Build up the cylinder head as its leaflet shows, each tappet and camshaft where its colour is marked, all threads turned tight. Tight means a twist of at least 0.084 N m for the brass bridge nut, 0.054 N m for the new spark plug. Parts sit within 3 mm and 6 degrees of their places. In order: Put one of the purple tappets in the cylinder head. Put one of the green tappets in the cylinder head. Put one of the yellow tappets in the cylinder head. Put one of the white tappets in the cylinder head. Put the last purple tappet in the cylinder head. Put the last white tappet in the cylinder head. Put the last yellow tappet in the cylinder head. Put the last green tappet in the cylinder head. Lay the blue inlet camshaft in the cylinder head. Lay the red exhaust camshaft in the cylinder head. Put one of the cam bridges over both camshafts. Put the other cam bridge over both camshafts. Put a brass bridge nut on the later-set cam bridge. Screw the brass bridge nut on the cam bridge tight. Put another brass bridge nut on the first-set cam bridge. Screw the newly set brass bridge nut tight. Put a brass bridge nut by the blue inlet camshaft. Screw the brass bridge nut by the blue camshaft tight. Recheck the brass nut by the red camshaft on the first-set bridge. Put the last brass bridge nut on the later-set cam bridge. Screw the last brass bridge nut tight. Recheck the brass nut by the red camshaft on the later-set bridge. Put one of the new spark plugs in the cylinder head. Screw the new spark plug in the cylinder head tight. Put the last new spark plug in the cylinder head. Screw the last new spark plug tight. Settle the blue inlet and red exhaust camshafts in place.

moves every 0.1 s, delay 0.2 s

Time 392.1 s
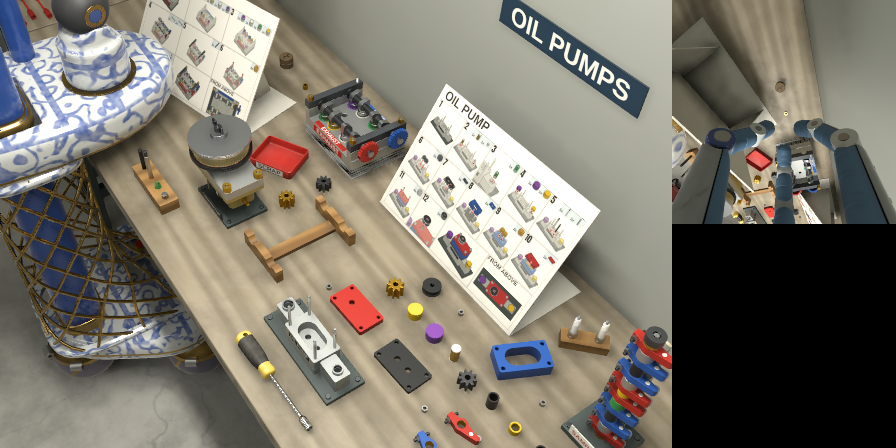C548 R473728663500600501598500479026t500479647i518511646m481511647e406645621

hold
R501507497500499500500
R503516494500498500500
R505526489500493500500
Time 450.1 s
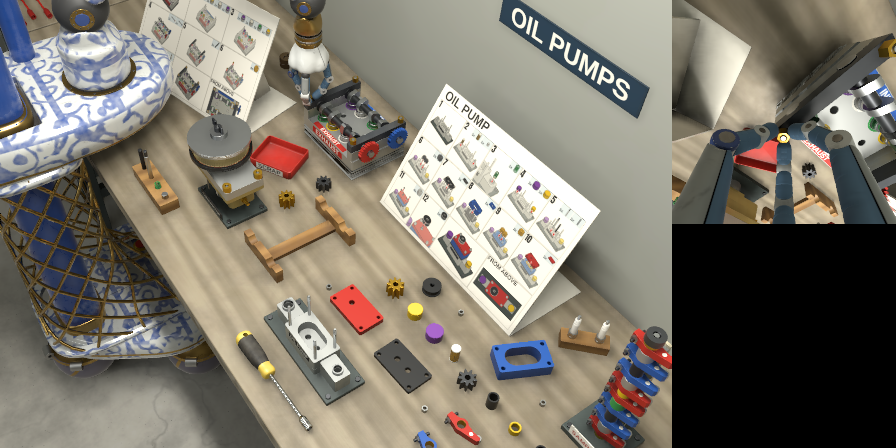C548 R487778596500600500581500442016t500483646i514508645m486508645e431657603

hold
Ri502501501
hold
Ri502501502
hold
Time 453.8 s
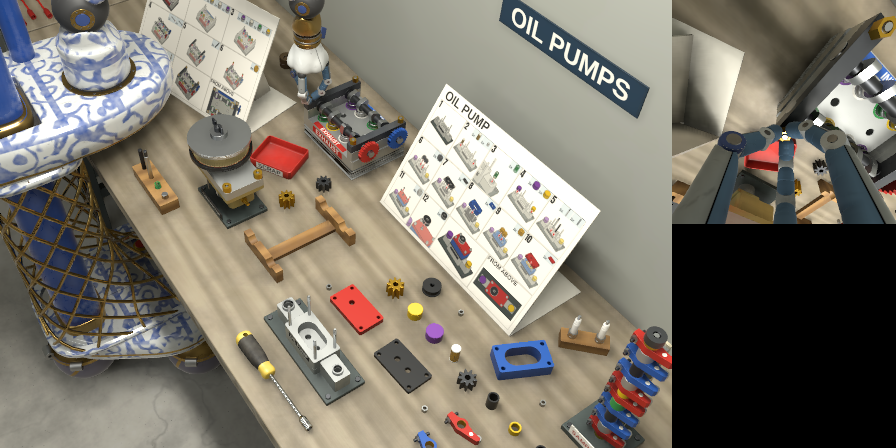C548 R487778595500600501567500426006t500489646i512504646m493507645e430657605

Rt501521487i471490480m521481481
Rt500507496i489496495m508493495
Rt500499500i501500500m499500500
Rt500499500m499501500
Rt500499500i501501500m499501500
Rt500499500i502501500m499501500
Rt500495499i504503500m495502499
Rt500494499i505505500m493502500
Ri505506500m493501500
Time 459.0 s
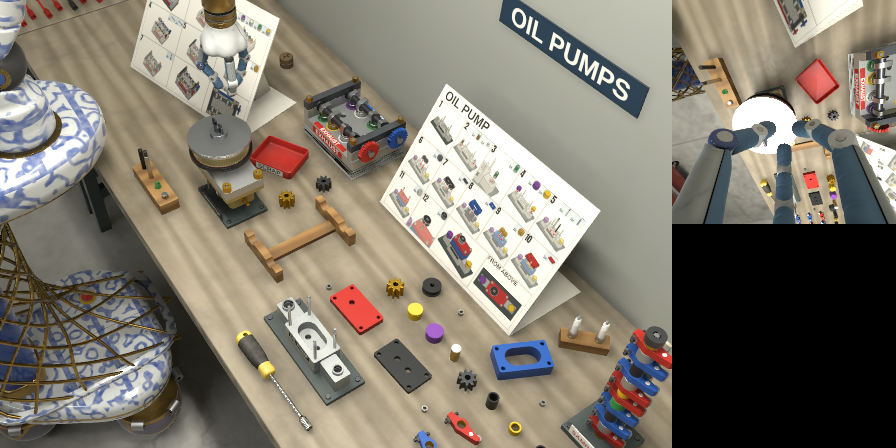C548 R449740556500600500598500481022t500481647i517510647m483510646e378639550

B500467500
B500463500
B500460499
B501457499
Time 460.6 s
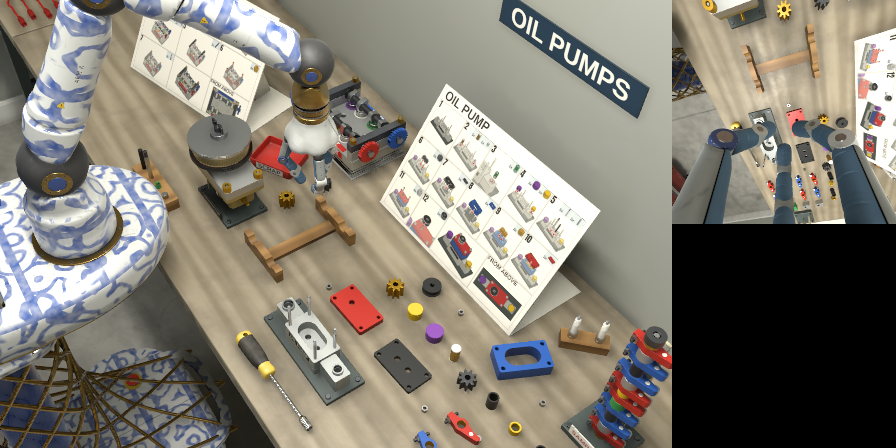C548 R495740488500600500598500481022t500481647i517510647m483510646e423639482

B500446500
B500448500
B500451500
B501453500
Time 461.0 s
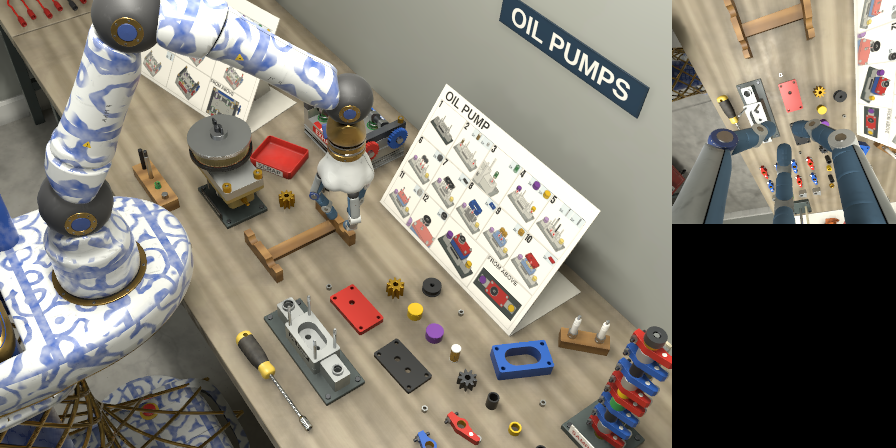C548 R509740467500600500598500480022t500481647i517510647m483510646e437639461

B501456499
B500459499
B500463500
B500467500
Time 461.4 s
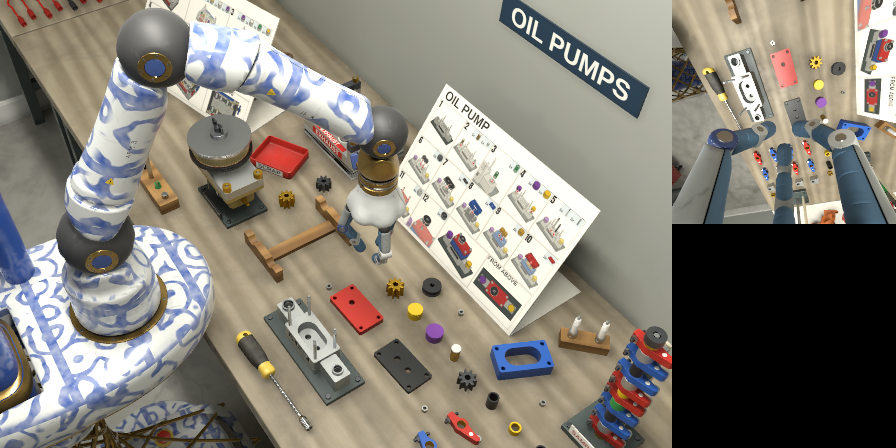C548 R521740449500600500598500480022t500481647i517510647m483510646e449639444

B500472500
B500476500
B500480500
B500485500
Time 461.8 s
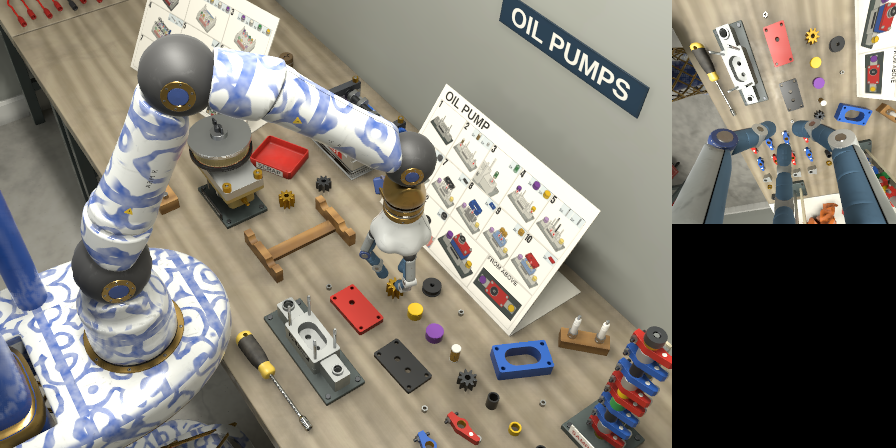C548 R529740436500600500598500480022t500481647i517510647m483510646e457639431

B500490500
B500495500
B501496500
B505488500
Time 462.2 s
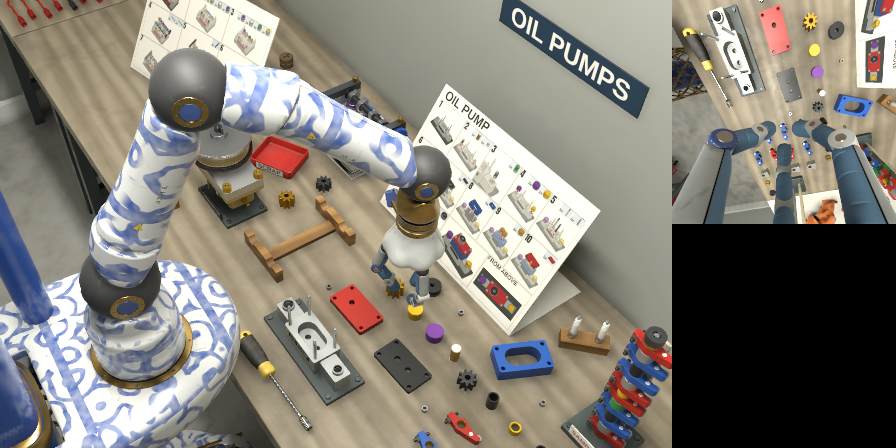C548 R533740430500600500598500480022t500481647i517510647m483510646e461639425

B509476500
B513463499
B516454499
B518448500
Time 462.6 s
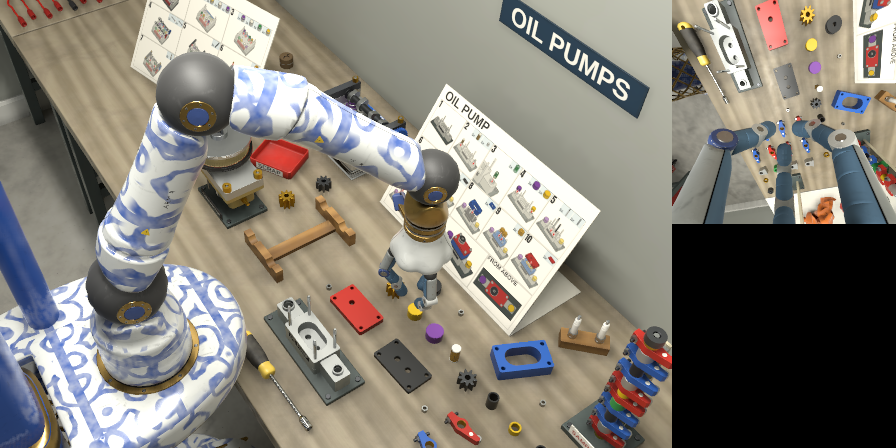C548 R538740427500600500598500480022t500481647i517510647m483510646e466639422

B520444500
B520443499
B519446499
B517451500
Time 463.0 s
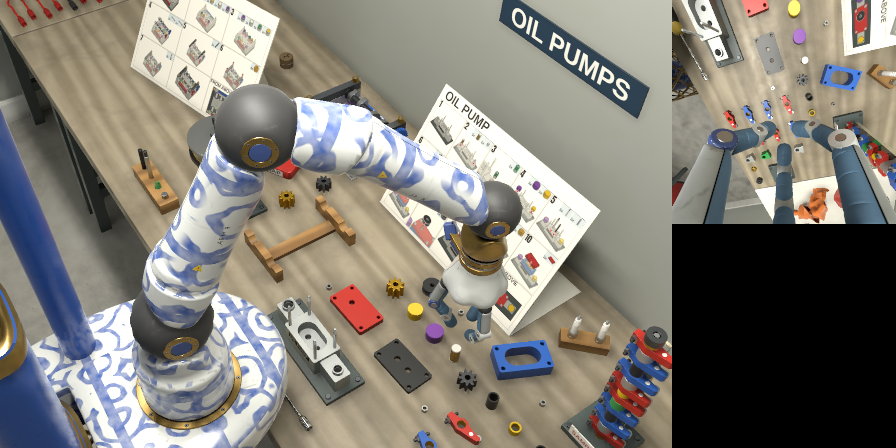C548 R557740412500600500598500480022t500481647i517510647m483510646e485639407

B514459500
B510470499
B506482499
hold
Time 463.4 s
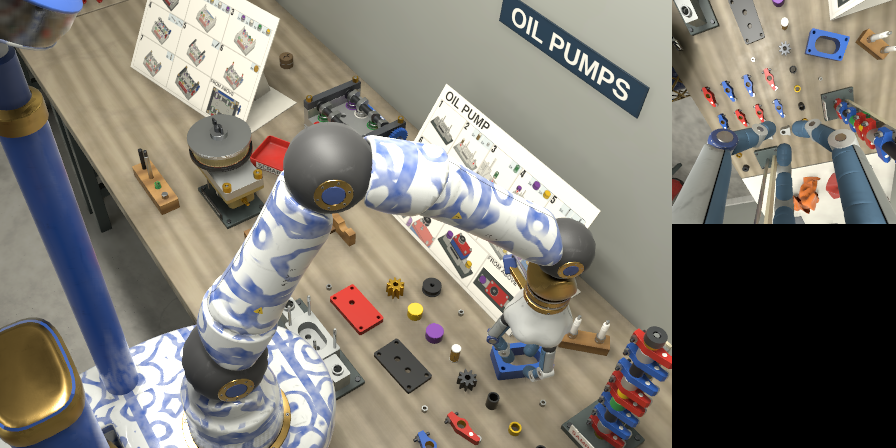C548 R576740398500600500598500480022t500481647i517510647m483510646e503639393

hold
R498501507t500499500m499500500 B500500500
R498503515500498500500
R499507525500493500500
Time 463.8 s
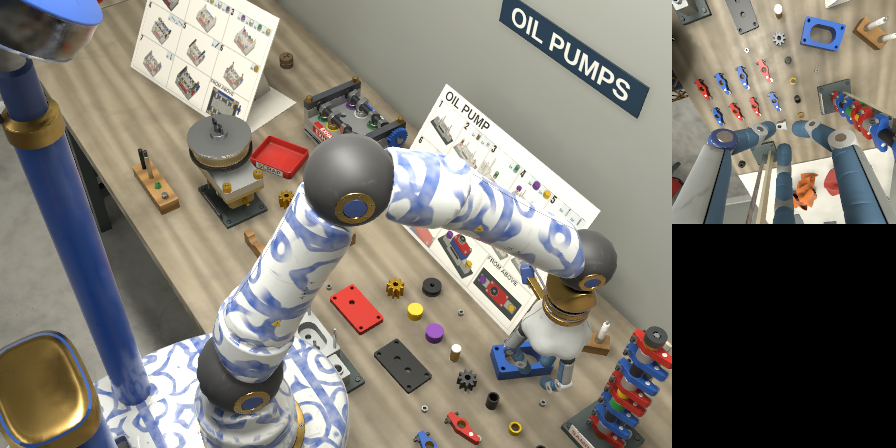C548 R579740395500600500598500480022t500481647i517510647m483510646e507639390

R499509535500486500500
R503512543500476500500
R508514545501467500500
R513515544501461500500
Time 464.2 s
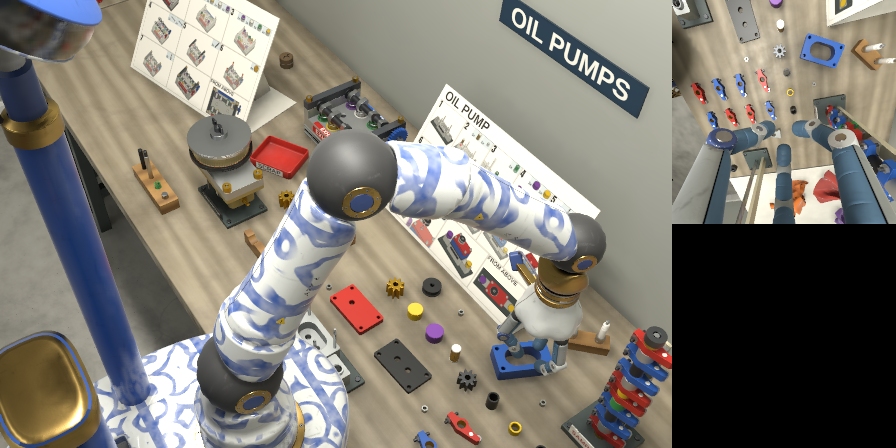C548 R579743405500600500600500491024t500480647i517510647m483510646e509640393

R516515541501457499500
R520515537501456499500
R523515533501456499500
R526517531501455500500
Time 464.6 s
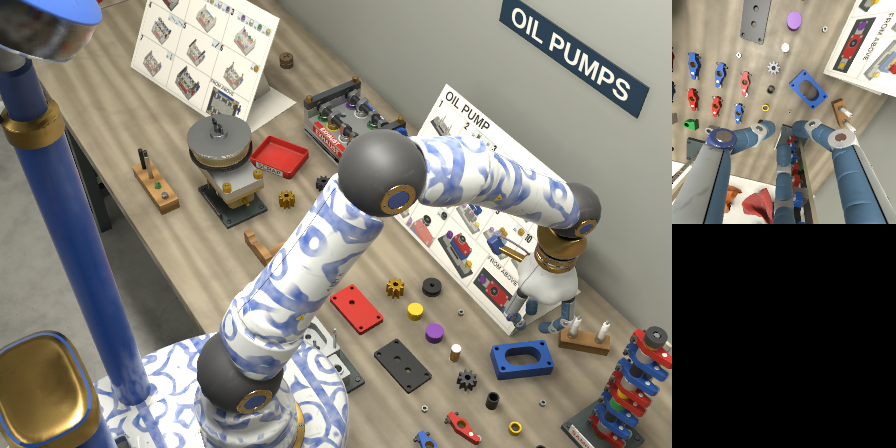C548 R584750425500600500588500547024t500480647i517510647m482510646e518647400

R530518529501456500500
R534520526501458499500
R537522523501461499500
R536524518501469499500
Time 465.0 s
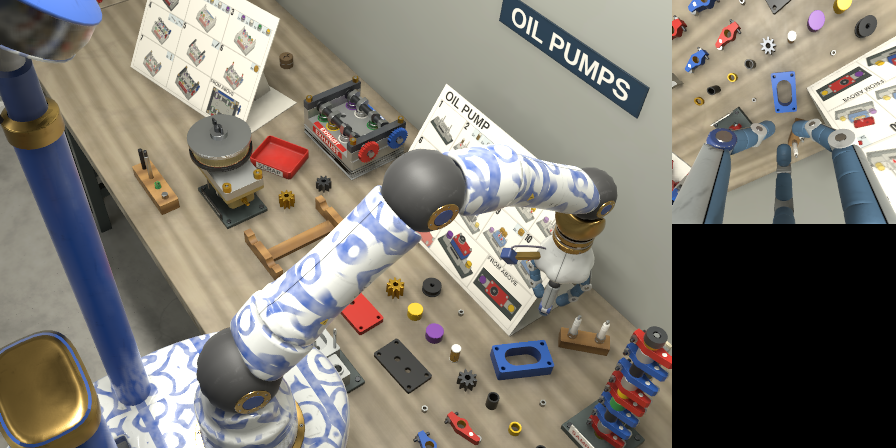C548 R595757439499600500538500592024t500480647i517510647m482510646e531659404

R532525513501478499500
R523521507501487499500
R514517503500494499500
R507512501
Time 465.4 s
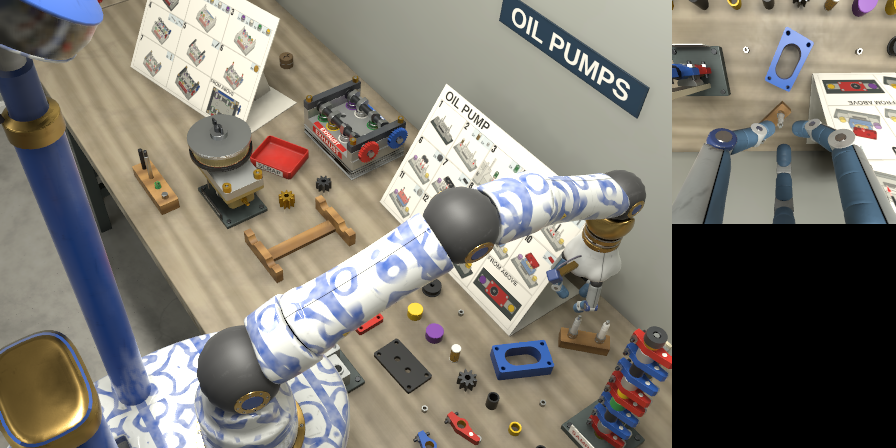C548 R611768448499600500490500600024t500480647i517510647m482510646e544680409

R502507501500500499500
hold
R500500499
hold
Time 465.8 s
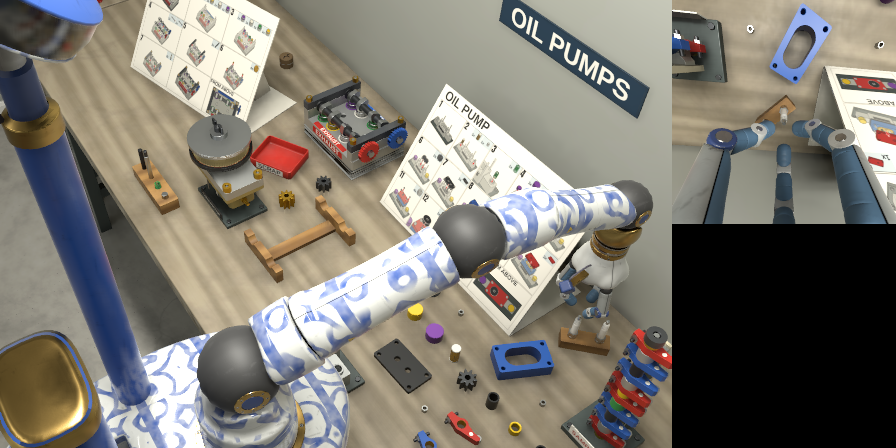C548 R614774449500600500485500599024t500480647i517510647m482510646e546687411

hold
hold
R501505501
R502510502
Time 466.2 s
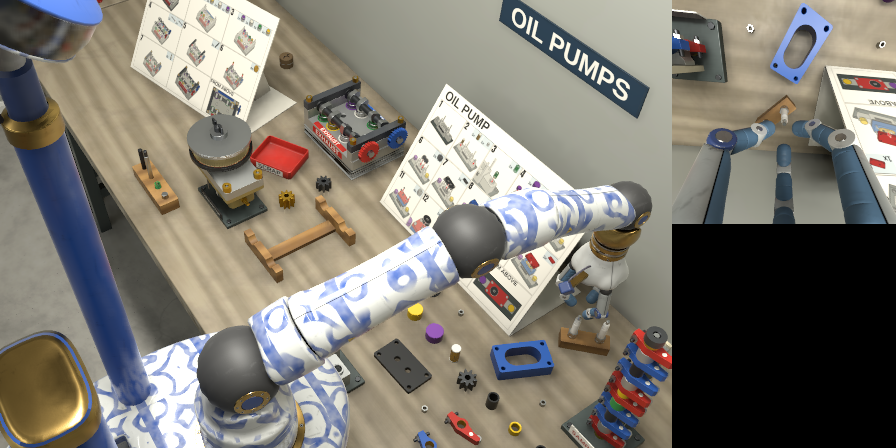C548 R615774448500600500485500599024t500480647i517510647m482510646e546687410

R503516503
R503520503
R503519502
R501517501
